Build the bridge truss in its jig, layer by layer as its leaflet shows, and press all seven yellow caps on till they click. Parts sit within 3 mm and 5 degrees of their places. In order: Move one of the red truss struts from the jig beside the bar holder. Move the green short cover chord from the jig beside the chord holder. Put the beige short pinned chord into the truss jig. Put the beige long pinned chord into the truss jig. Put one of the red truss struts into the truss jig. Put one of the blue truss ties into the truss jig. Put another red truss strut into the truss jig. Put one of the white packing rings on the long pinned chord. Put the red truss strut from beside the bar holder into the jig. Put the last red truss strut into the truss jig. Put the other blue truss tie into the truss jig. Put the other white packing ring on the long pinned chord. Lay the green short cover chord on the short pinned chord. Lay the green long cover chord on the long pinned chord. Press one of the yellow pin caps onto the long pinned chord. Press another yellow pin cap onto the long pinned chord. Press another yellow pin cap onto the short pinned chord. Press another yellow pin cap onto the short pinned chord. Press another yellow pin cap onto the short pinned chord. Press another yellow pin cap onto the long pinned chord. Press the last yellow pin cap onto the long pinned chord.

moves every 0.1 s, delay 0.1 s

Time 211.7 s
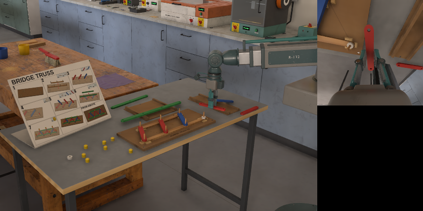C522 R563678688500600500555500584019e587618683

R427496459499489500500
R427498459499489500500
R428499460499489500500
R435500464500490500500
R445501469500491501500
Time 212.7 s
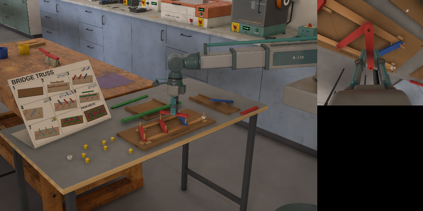C522 R518677663500600500533500594019e543618663

hold
R500502500
hold
hold
hold
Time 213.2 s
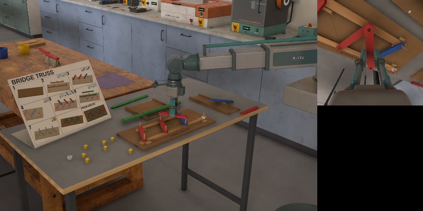C522 R517678662500600500533500594019e542619663

R500501500
R499503501500499501500
R499504501
R499505501
R500506500501500501500
R500507500
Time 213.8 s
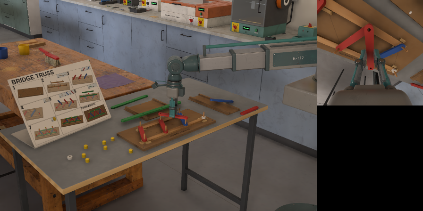C522 R517679663499600500532500595019e542620663

R500510500
R500512500
R500513500
R500512500
R500509500
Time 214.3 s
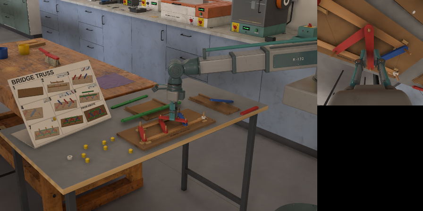C522 R517684663498600501533500595019e543623663

R500507500
hold
hold
hold
hold
R500502500500500500515
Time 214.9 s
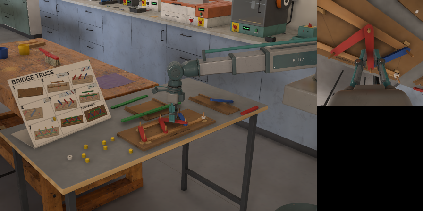C522 R517686663499600501533500595019e542625663

hold
hold
hold
hold
hold
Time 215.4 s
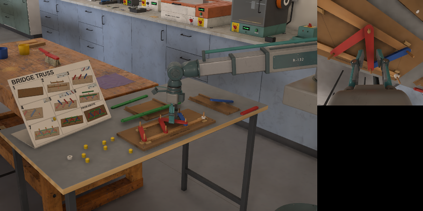C522 R517686663499600501533500595034e542626663

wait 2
R500492500
R500484500
R500471500
R500462500
R500464500
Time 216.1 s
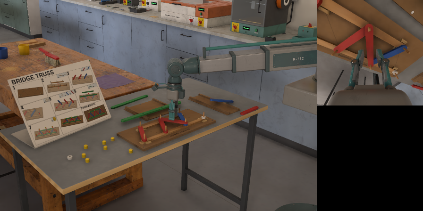C522 R517680663499600501533500595034e543622663

R500474500
R500485500
hold
hold
hold
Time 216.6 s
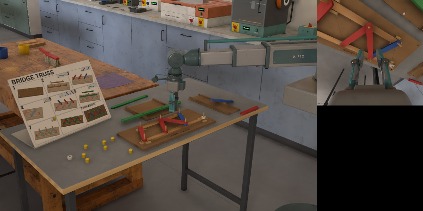C522 R517672663499600501533500595034e543614663

hold
hold
B500493500
B500481500
B500467500
B500456500
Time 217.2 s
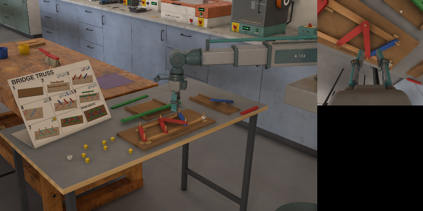C522 R521672666499600501533499595034e545614665

B500447500
B500442501
B499439501
B499439500
B500443500
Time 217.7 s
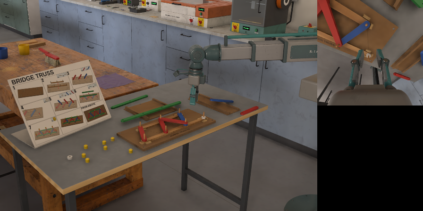C522 R545672686499600501532500595034e568614684

B500450500
B500460500
B500472500
R499501499500500500500 B500484500
hold
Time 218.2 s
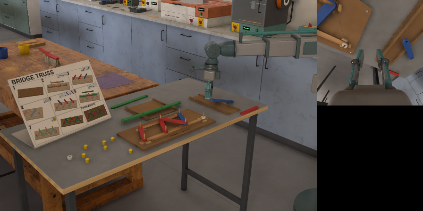C522 R562671700499600501532500595034e587614700

hold
hold
hold
hold
hold
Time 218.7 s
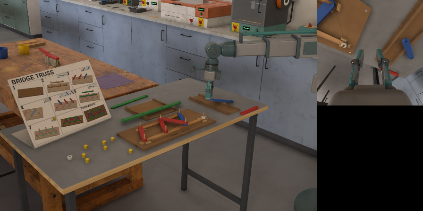C522 R562672701499600501532500595034e588614701

hold
R505501501500497500500
R512503502500493500500
R528508505500484500500
R543512508500476500506
R556515511500469499500
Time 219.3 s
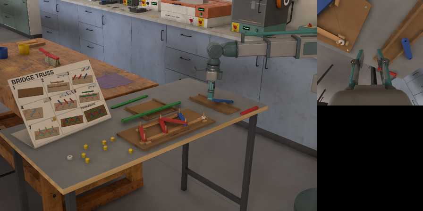C522 R565673701499600500526500597034e591614702

R564517512500465499500
R567518512500462499500
R568518513500461500500
R569518513500461499500
R568517512501462499500
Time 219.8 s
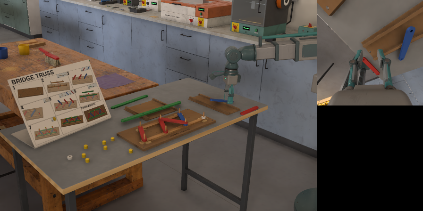C522 R590679706499600500479500598040e615620706

R561516511501465499500
R553514510501470499500
R538510507500478500500
R525506505500486500500
R513504502
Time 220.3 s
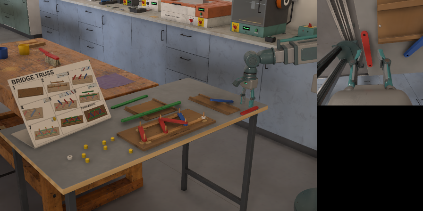C522 R613686711500600500438500578040e638624709

R506504501
hold
hold
R500501500
hold
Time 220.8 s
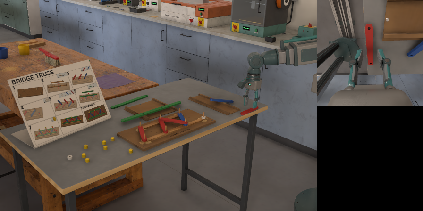C522 R616687711500600500433500574040e641625710

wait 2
R500504500
R499508499
R499512499500499500500
R499514499
R500512500
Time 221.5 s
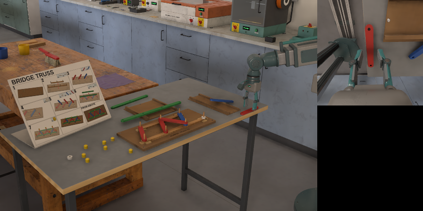C522 R616690711500600500433500574040e641627710

R500509500500500500460
R500506500
R500504500
hold
hold
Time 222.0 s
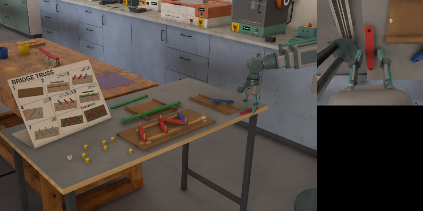C522 R616693711500600500433500574040e640630710

hold
hold
hold
hold
hold
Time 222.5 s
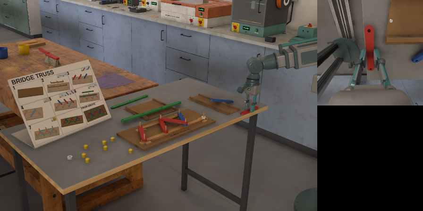C522 R616693711500600500433500574019e640630710

hold
R500493500
R499486500
R494475498500502500500
R486467495500506500500
R468462488500513500500
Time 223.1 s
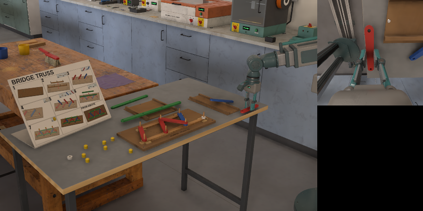C522 R616689711500600500433500574019e640627709

R450463481500520499500
R434472475500526499500
R425482472500530500500
R420491470500532500500
R419496470499533501500
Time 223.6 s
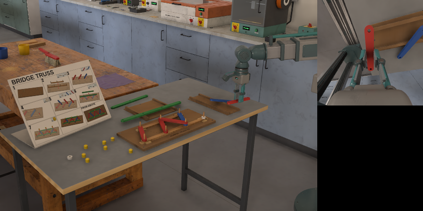C522 R597677704500600501455500589019e621617703

R418498469499533501500
R419499469499532501500
R419500469500532500500
R420500470500532500500
R428501473500529500500
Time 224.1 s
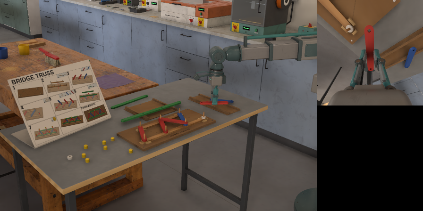C522 R564676691500600500499500600019e589617693

R438501477500525501500
R455503483500518501500
R471504489500512501500
R485506494
R493505497
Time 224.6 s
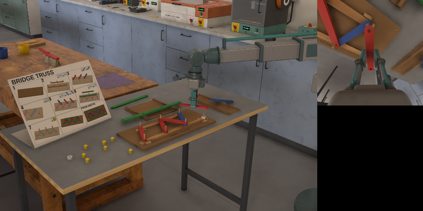C522 R541676683500600500530499595019e566618685

R498504499
R499503500
R500502500
hold
hold
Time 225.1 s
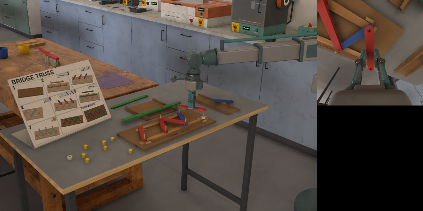C522 R539678682500600500533500595019e564619685

hold
R500501500
R501503500
R501504501
R501505501
R500506500
R500507500
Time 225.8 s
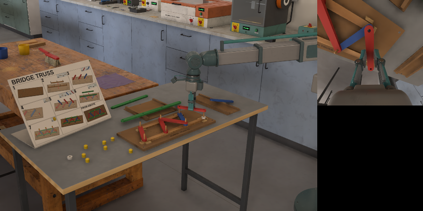C522 R540679682500600500533500595019e564620685

R500509500
R500511500
R500513500
R500514500
R500511500
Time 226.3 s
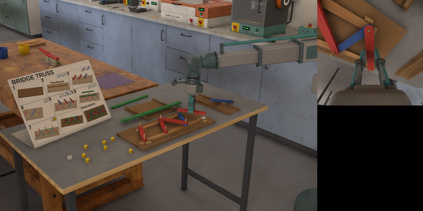C522 R540683682500600500533500595019e564623685

R500508500
hold
hold
hold
R500500500500500500515
hold
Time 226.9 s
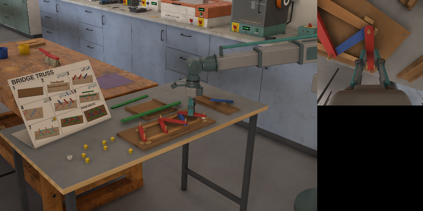C522 R540686682500600500533500595019e564626685

hold
hold
hold
hold
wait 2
R500494500
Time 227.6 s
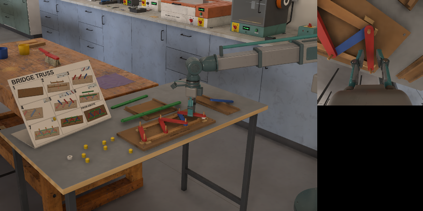C522 R540686682500600500533500595034e564626685

R500488501
R503483504500499500500
R509483510500497501506
R519488523499492502500
R530492536499488504500
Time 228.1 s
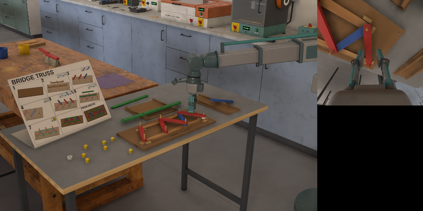C522 R541681684499600500531500595034e565622686

R539496547499484505500
R545498553499482506500
R547499556499481506500
R548500557499481506500
R548500557498481505500
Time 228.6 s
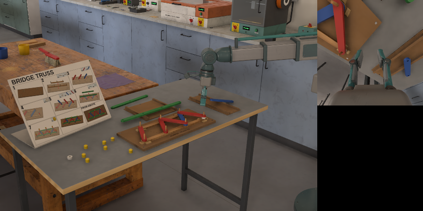C522 R557680703492600497508503600040e584621702

R548500557498481505500
R548500557498481505500
R547501556498481505500
R543503551498482505500
R537505543498485504500
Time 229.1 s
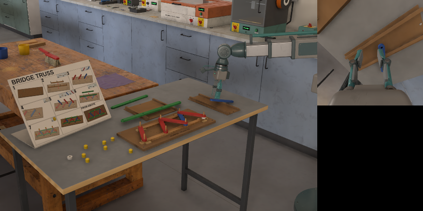C522 R576680726487599491482506598040e606621725

R527508531498489503500
R517509520499493502500
R509509511
R504507505
hold
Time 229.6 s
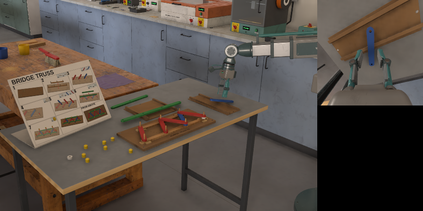C522 R585683736484598487469508595040e617623737

R500502500
R500501500
hold
hold
R500504500
R500508499
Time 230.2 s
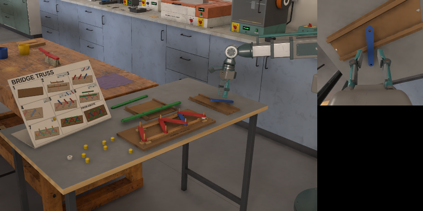C522 R585684737484598487469507595040e618624737

R500513499
R500515499
R500513500
R499510500500500500460
R499506500
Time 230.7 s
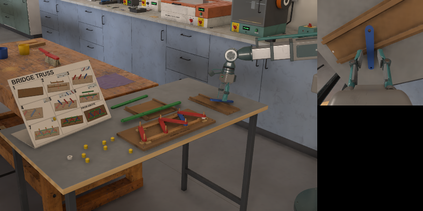C522 R585689736484598487469507595040e618628737

hold
hold
hold
hold
hold
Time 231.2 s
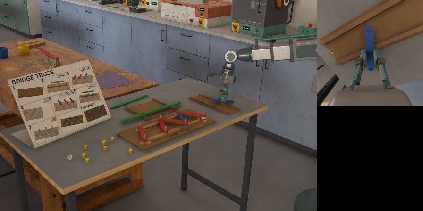C522 R585690736484598487469507595019e617629737

R501494500
R500487499
R496476496
R490468490500502499500
R477467477501505499500
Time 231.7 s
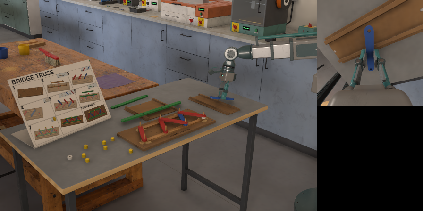C522 R584685736484598487469507595019e617626737

R464470464501507498500
R453479452502509497500
R447487446502511497500
R444494442502512497500
R443497441501512497500
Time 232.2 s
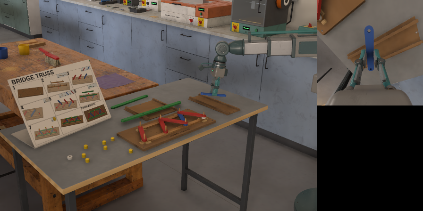C522 R569675720487599492480506598019e603617724

R443499441501511497500
R443500441501511497500
R443500441501511497500
R443500441501512497500
R443500441501512497500
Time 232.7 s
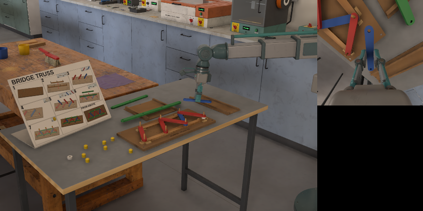C522 R546675696490599495496504600019e579617702

R443500441501512497500
R443500441501511497500
R443499440501511497500
R443499441501511497500
R443499441501512497500
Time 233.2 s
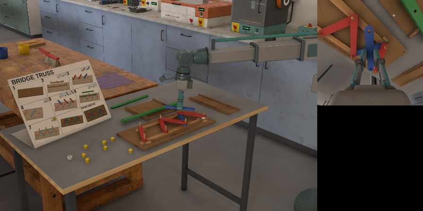C522 R523675673494600499513502599019e553617680

R443500441500512497500
R444500441500511497500
R449501447500510497500
R456501454500509498500
R468504467500507498500
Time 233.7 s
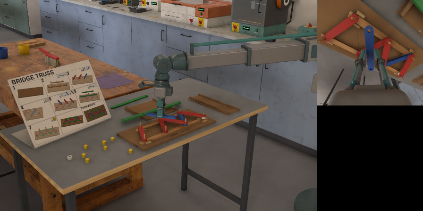C522 R501675650499600500528500596019e528617657

R479507479
R490508489
R496507495
hold
R499503500
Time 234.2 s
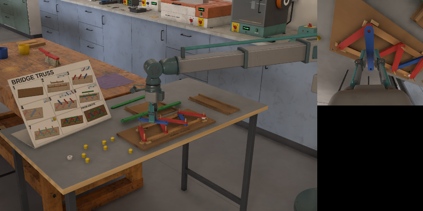C522 R494678643500600500533500595019e518619649

hold
hold
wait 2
R500502500
R500503501500501500500
R500504501
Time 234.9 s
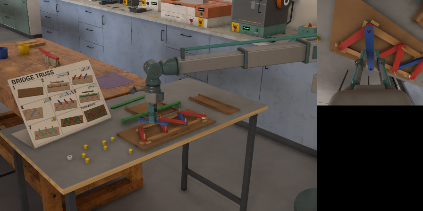C522 R494678643500600500533500595019e518620649

R499505501
R499506500
R500507500
R500509500
R500511500
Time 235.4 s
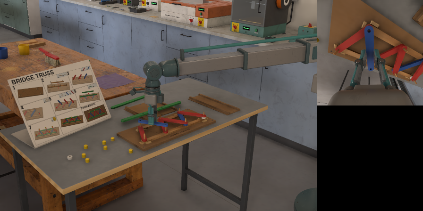C522 R494680643500600500533500594019e518621649

R500513500
R500513500
R500510500
R500507500
R500504500
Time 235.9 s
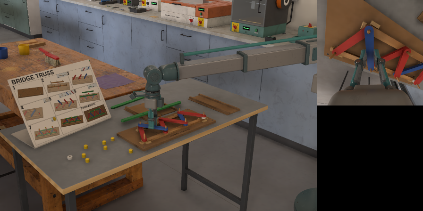C522 R494685643500600500533500594019e518626649

hold
hold
hold
R500500500500500500515
hold
hold
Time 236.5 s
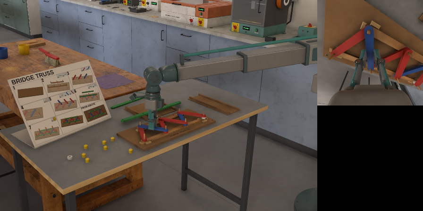C522 R494686643500600500533500594019e518627649

hold
hold
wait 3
R500493500
R500485500
R500471500
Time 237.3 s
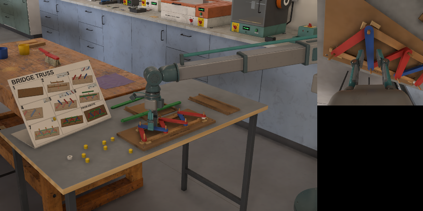C522 R494686643500600500533500594034e518626649

R500463500
R500465500
R500475500
R500485500
hold
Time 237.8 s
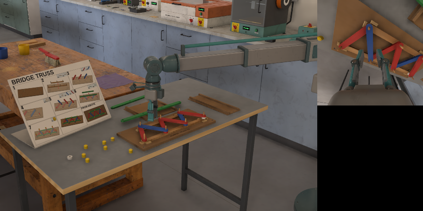C522 R494674643500600500533500594034e518616649

hold
hold
hold
B500503500
B500510500
B500519500
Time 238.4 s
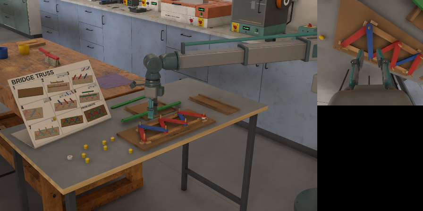C522 R494672643500600500533500594034e518614649

B500529500
B500538500
B500546500
B500553500
B501559501
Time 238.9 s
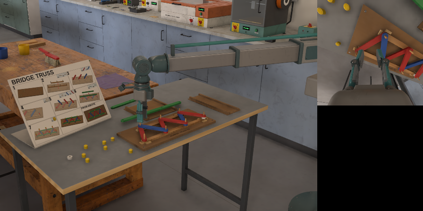C522 R481672632500600500533500594034e505614638

B501563501
B500565500
B500566500
B500566500
B500564500
